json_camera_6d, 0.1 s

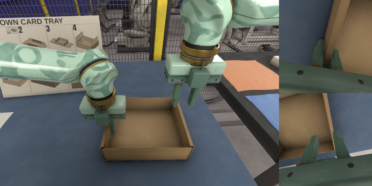R 113 21 356, -1 76 65, 100 -1 2, 31. L -93 111 428, 0 76 65, 100 -1 1, 9. Base. Head -3 40. Camera 382, 0 -77 -64
{"right": {"position": [0.113, 0.021, 0.356], "rotation": [-0.023, -0.645, 0.764, 1.000, -0.011, 0.021], "gripper": 0.031}, "left": {"position": [-0.093, 0.111, 0.428], "rotation": [-0.016, -0.652, 0.758, 1.000, -0.010, 0.012], "gripper": 0.009}, "base": [0.000, 0.000, 0.000], "head": [-0.052, 0.697]}

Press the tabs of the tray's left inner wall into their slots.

{"right": {"position": [0.113, 0.022, 0.356], "rotation": [-0.024, -0.645, 0.764, 1.000, -0.011, 0.022], "gripper": 0.031}, "left": {"position": [-0.093, 0.106, 0.424], "rotation": [-0.016, -0.651, 0.759, 1.000, -0.010, 0.012], "gripper": 0.029}, "base": [0.000, 0.000, 0.000], "head": [-0.052, 0.696]}
